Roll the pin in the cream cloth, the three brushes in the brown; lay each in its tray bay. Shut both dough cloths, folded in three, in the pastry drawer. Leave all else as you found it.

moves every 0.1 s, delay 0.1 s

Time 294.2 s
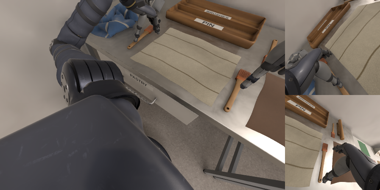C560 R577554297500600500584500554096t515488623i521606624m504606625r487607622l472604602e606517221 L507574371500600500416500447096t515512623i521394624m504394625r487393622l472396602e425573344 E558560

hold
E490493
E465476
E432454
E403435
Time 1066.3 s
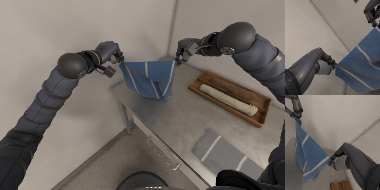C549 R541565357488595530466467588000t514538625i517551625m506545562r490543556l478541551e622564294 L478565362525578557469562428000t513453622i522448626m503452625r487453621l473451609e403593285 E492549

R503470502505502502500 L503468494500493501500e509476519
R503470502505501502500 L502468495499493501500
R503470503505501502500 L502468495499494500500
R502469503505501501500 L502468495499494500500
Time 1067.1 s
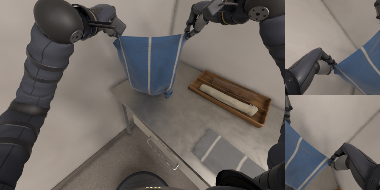C549 R544538360485588545472453584000t514538625i517551625m506545562r490543556l478541551e619556299 L479537358513580559484560422000t513453622i522448626m503452625r487453621l473451609e414572301 E492549

R501468504505501501500 L502468495499494501500
R500468504505501502500 L502468495499493500500e506463507
R500468504505501502500 L501468495500493500500
R499469503504501501500 L501469495500494500500e501457500
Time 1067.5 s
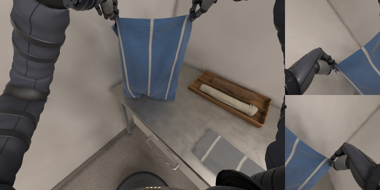C549 R544524362484584552475446580000t514538625i517551625m506545562r490543556l478541551e615551303 L480523356506580559492560420000t513453622i522448626m503452625r487453621l473451609e419558305 E492549

R499474503504501501500 L501475496499495500500e496461497
R499481502503501501500 L500482497500496500500e498474497
R499491501 L500491499
R500498501 L500497500500500500500
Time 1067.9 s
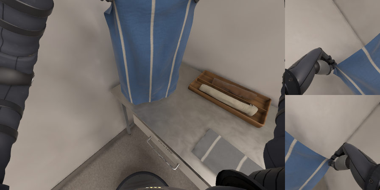C549 R544512364483581556477441578000t514538625i517551625m506545562r490543556l478541551e611546306 L480512354501580559498559420000t513453622i522448626m503452625r487453621l473451609e419542305 E492549

hold
hold
hold
hold
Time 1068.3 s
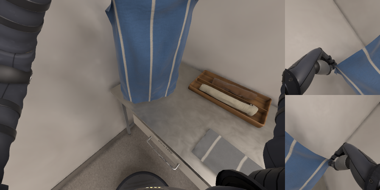C549 R544511364483581556477441578000t514538625i517551625m506545562r490543556l478541551e611546306 L480511354501581559498559420000t513453622i522448626m503452625r487453621l473451609e419541305 E492549

hold
hold
hold
hold
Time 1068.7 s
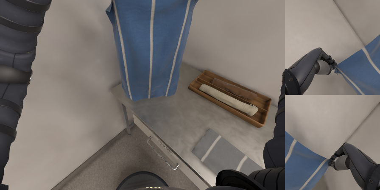C549 R544511364483581556477441578000t514538625i517551625m506545562r490543556l478541551e611546306 L480511354501580559498559420000t513453622i522448626m503452625r487453621l473451609e419541305 E492549

hold
hold
hold
B500500497
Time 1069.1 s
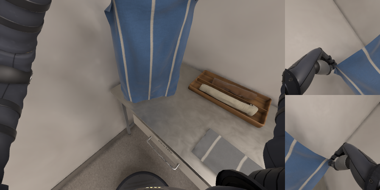C549 R544511364483581556477441578000t514538625i517551625m506545562r490543556l478541551e611546306 L480511354501580559498559420000t513453622i522448626m503452625r487453621l473451609e419541305 E492549

B500500486
B500500469
R503499499 L503500499 B500500453
L505499499 B500500442
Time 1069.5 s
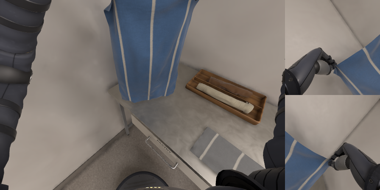C549 R544511364483581556477441578000t514538625i517551625m506545562r490543556l478541551e612546306 L480511354502580559498559420000t513453622i522448626m503452625r487453621l473451609e420541305 E492549

R504500499 B500500436
L502499500 B500500434
B500500436
B500500443
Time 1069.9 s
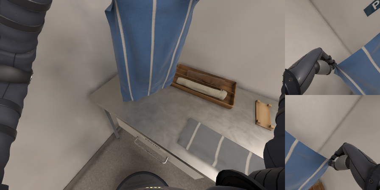C549 R544511364483581556477441578000t514538625i517551625m506545562r490543556l478541551e611546306 L480511354501581559498559420000t513453622i522449626m503452625r487453621l473451609e419541305 E492549

B500500455
L498500499 B500500470
B500500486
R496499500 L496500500
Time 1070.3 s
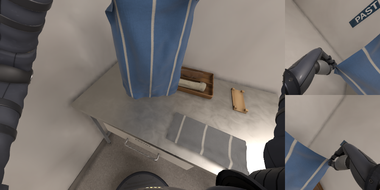C549 R544511364483581556477441577000t514538625i517551625m506545562r490543556l478541551e611546306 L480511354501580559498559420000t513453622i522449626m503452625r487453621l473451609e419541305 E492549

L496500500
hold
hold
hold
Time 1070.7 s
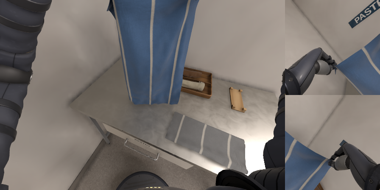C549 R544511364483581556477441578000t514538625i517551625m506545562r490543556l478541551e612546306 L480511354501580559498559420000t513453622i522449626m503452625r487453621l473451609e419541305 E492549

hold
hold
R497500500 L497500500 B500500499
R497500500 L497500499 B500500497
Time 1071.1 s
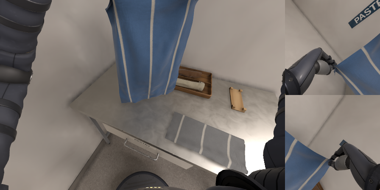C549 R544511364483581556477441578000t514538625i517551625m506545562r490543556l478541551e611546306 L480511354501580559498559420000t513453622i522449626m503452625r487453621l473451609e419541305 E492549

R497500501500499500500 L497500499500499500500 B500500494
R497499501 L497500499 B500500491
R496500501500499500500 L496499499500499500500 B500500489
R493500501500498500500 L494499498500499500500 B500500488
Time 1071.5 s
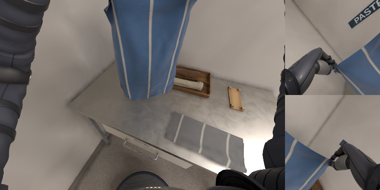C549 R542511364483581556476441577000t514538625i517551625m506545562r490543556l478541551e610546307 L479511354501580559499559420000t513453622i522449626m503452625r487453621l473451609e418542305 E492549

R489500502500498500500 L491500497500498500500 B500500486
R487499503500498500500 L488500497500497500500 B500500484
R487499503500498500500 L487500498500497500500 B500500483
R485500503500497500500 L487500497500497500500 B500500481
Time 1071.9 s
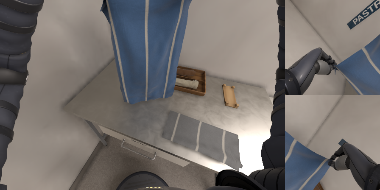C549 R538511365481581556474441577000t514538625i517551625m506545562r490543556l478541551e608546309 L475511353499580559501559420000t513453622i522449626m503452625r487453621l473451609e416542304 E492549

R483500503501496500500 L485500496500497500500 B500500480
R482499503501496500500 L484500495500497500500 B500500479
R481500504500496501500 L482500495500496500500 B500500478
R479500503500496501500 L481499494500496500500 B500500477
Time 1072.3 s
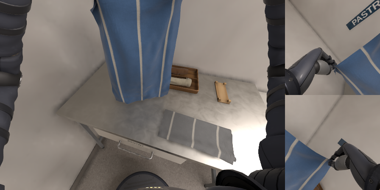C549 R531511367478581555470441575000t514538625i517551625m506545562r490543556l478541551e603545312 L468511351496580559505559420000t513453622i522449626m503452625r487453621l473451609e412542302 E492549

R478500503500496500500 L481500494500496500500 B500500477
R478499503500496500500 L481500494500495500500 B500500477
R477499503500496500500 L480500493500495500500 B500500476
R477500502500496500500 L480499492500496500500 B500500477
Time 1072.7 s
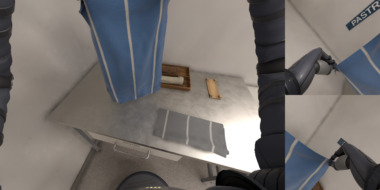C549 R521511368475581553466441573000t514538625i517551625m506545562r490543556l478541551e597545316 L460511349492580559510560420000t513453622i522449626m503452625r487453621l473451609e408543300 E492549

R477500501500495500500 L480500492500496500500 B500500478
R476500501500495500500 L480500491499495500500e484496490 B500500479
R477500501500496500500 L481500491499495500500e481492487 B500500479
R478500500500496500500 L482499492500496500500e482491486 B500500480
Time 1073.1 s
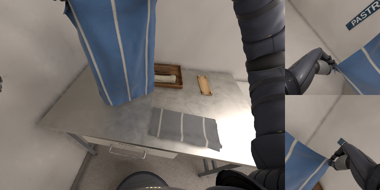C549 R510511369471581551460441571000t514538625i517551625m506545562r490543556l478541551e590544319 L450511345488581558516559421000t513453622i522449626m503452625r487453621l473451609e402542297 E492549

R479500500500496500500 L483499492500496500500e483494487 B500500482
R480500500500496501500 L484500492500496500500e485496488 B500500484
R481499499500496501500 L485500492500496500500e487496489 B500500485
R483500499500497500500 L486499492500497500500e488496489 B500500487
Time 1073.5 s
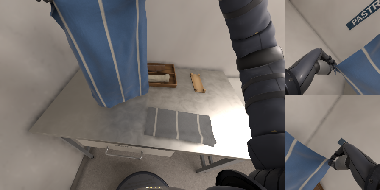C549 R501511369468581549456441568000t514538625i517551625m506545562r490543556l478541551e584543322 L443511342485581557521559422000t513453622i522449626m503452625r487453621l473451609e394540291 E492549

R486500499501497500500 L488499493500497500500e490497491 B500500489
R487500499501497500500 L489500494e491498491 B500500491
R489500499500498500500 L491500495500498500500 B500500493
R490500499 L493500495500498500500 B500500496
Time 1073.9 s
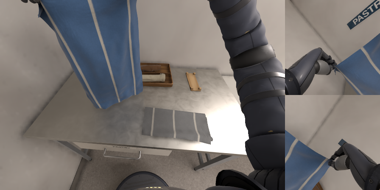C549 R494511369466581548453441566000t514538625i517551625m506545562r490543556l478541551e580543323 L437511339482581557524559423000t513453622i522449626m503452625r487453621l473451609e390538287 E492549

R493499500500499500500 L494500496
R495499500 L496500498500499500500
R496499501500499500500 L498499501 B498500500
R498500503 L498499503 B496500500
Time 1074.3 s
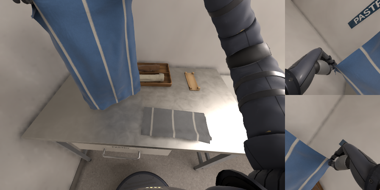C549 R491511369465581547452441565000t514538625i517551625m506545562r490543556l478541551e578542324 L434511337481581556526559424000t513453622i522449626m503452625r487453621l473451609e388538285 E492549

R500500504 L499499503 B495500501
R500499505 L500500504 B494500501
R499499507 L499500507 B493500500
R498500508 L498500509 B491500500
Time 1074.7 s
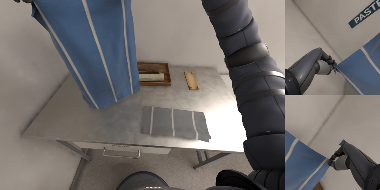C549 R490511371465581547451441565000t514538625i517551625m506545562r490543556l478541551e577542324 L434511339481581556526559424000t513453622i522449626m503452625r487453621l473451609e388539285 E492549

R499500510 L499500510 B490500500
R499499510 L499500510 B489500500
R499499511 L499499511 B488500500
R498500512 L498499513 B487500500
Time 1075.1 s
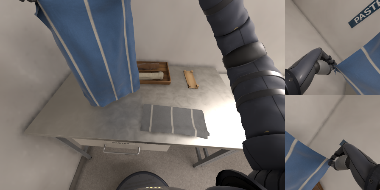C549 R489511375465581547451441565000t514538625i517551625m506545562r490543556l478541551e575542324 L433511344481581556526559424000t513453622i522449626m503452625r487453621l473451609e389539286 E492549

R498500513 L498500513 B486500500
R498500514e498497500 L498500514 B485500500
R498499515 L498500515 B484500500
R498499515 L498499514 B484500500
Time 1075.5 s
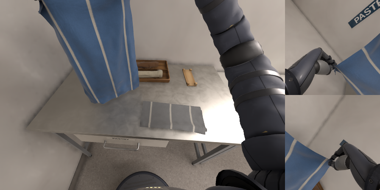C549 R488511381465581547451441565000t514538625i517551625m506545562r490543556l478541551e573542324 L432511350481581556526559424000t513453622i522449626m503452625r487453621l473451609e390540287 E492549

R498500515 L498499515 B484500500
R497500516 L497500516 B484500500
R497500516 L498500516 B484500500
R498500515 L498500516 B484500500
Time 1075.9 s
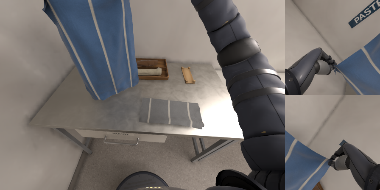C549 R487511388465581547451441565000t514538625i517551625m506545562r490543556l478541551e570541325 L431511357481581556526559424000t513453622i522449626m503452625r487453621l473451609e391541288 E492549

R498500515 L498500515e502497501 B484500500
R498499515 L498500515e502497501 B484500500
R498499515 L497499514 B484500500
R498500514 L498499514 B485500500
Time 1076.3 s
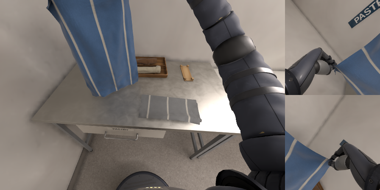C549 R486511395465581547451441565000t514538625i517551625m506545562r490543556l478541551e566540325 L430511364481581556526559424000t513453622i522449626m503452625r487453621l473451609e392540289 E492549

R498500513 L498500513 B486500500
R498500513 L499500513 B487500500
R499500512 L498500512 B488500500
R499500511 L498500511 B489500500
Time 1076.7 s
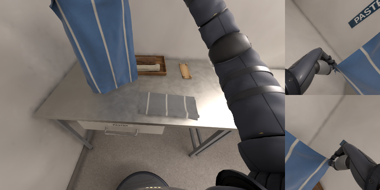C549 R485511401465581547451441565000t514538625i517551625m506545562r490543556l478541551e563538326 L429511370481581556526559424000t513453622i522449626m503452625r487453621l473451609e394540291 E492549

R498500510 L499500510 B490500500
R499499508 L499500508 B491500500
R499499507 L499500507 B492500500
R499500506 L499500506 B494500500
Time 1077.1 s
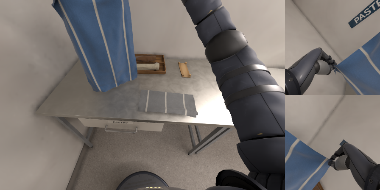C549 R485511406465581547451441565000t514538625i517551625m506545562r490543556l478541551e559537325 L428511374481581556526559424000t513453622i522449626m503452625r487453621l473451609e396540292 E492549

R499500504 L499500504 B495500500
R500500504 L499500503 B497500500
L500500502 B498500500
hold
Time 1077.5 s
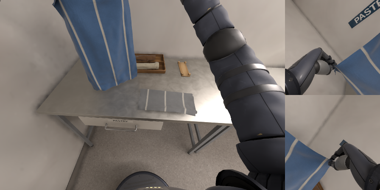C549 R484511408465581547451441565000t514538625i517551625m506545562r490543556l478541551e558536325 L428511376481581556526559424000t513453622i522449626m503452625r487453621l473451609e396541293 E492549

hold
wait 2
E501499
E516493
E542482
